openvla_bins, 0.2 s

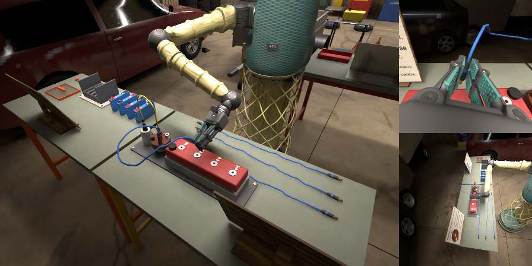R 2 35 891, -58 76 -31, -68 -24 69, 14. Camera 815, -4 -78 -63

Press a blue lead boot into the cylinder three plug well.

131 113 148 118 105 146 0
